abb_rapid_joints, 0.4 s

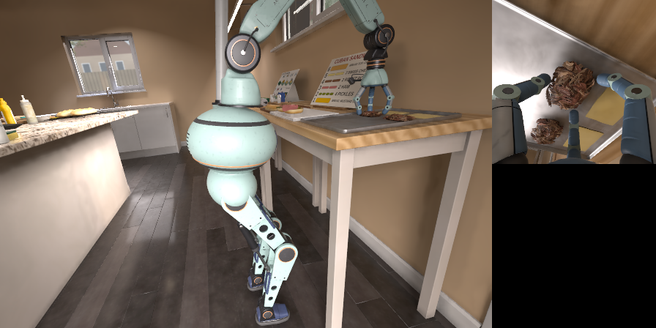R joints 6 30 107 1 37 -3, 464 -54 904, -1 0 -100, 100 -9 -1, 80, tips 0 -48 146, 42 24 146, -41 24 147. Torso joints 289. Base. Camera -184 -825 1028, 16 93 -32, 98 -20 -9
MoveAbsJ [6.5,29.9,106.9,1.5,36.6,-2.7], vmax, fine, tool0;
g_MoveTo 79.9;
Set_thumb [0.0,-48.2,146.2];
Set_index [41.6,23.9,146.4];
Set_middle [-41.3,23.9,146.7];
Set_torso [288.7];
Set_base [0.0,0.0,0.0];

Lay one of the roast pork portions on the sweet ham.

MoveAbsJ [6.5,31.2,106.8,1.5,35.3,-2.8], vmax, fine, tool0;
g_MoveTo 80.4;
Set_thumb [0.0,-48.3,146.2];
Set_index [41.7,23.9,146.4];
Set_middle [-41.6,24.2,146.7];
Set_base [0.2,0.0,0.0];
